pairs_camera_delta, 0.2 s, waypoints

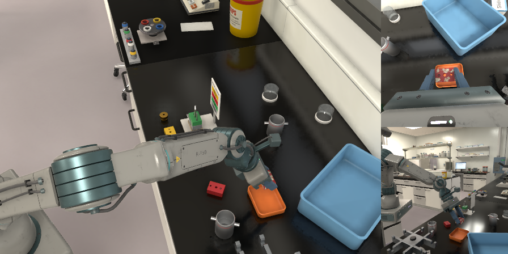R 206 135 1031, 56 44 70, 26 71 -65, 45. Camera 937, -1 -69 -72

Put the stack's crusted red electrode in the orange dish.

position x=+10 y=+43 z=+25 rotation rx=+0.0 ry=+0.1 rz=+0.0 grip=-10
